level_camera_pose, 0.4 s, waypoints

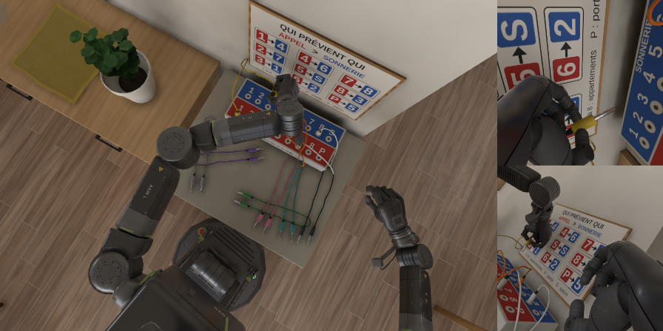R 362 853 54, -35 60 72, -26 -80 54, 10, tips 17 29 106, 18 65 108, 6 43 74, -10 41 66, -21 39 60. L 81 862 383, -57 69 45, -71 -14 -69, 2, tips 18 -35 106, 18 -58 107, 6 -45 62, -10 -44 56, -22 -42 51. Base. Camera 1050, 0 99 15, 100 0 0
R591713264465560572474420554010t500500500i500500500m500500500r500500500l500500500 L520716346443569545429486431002t500500500i500500500m500500500r500500500l500500500 B500500500

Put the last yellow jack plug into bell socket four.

R591713264466560572473420554011i499500500l499500500 L527721342452557567414484452000t501490495i502511493l501500500
